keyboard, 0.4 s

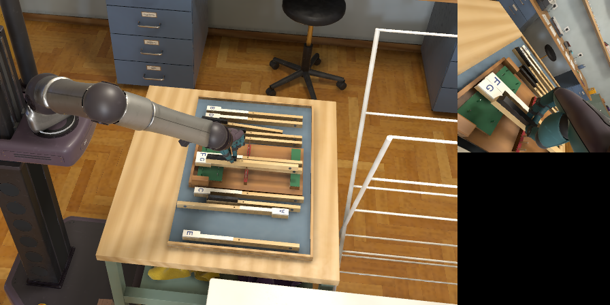R 36 1348 1288, 27 96 -1, 11 -2 99, 5, tips 15 37 124, 24 57 125, 7 57 125, -10 42 56, -22 42 51. Base. Camera 1456, 1 72 70, 100 -2 0

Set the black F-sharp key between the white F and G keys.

> d12 f5 w25 x5
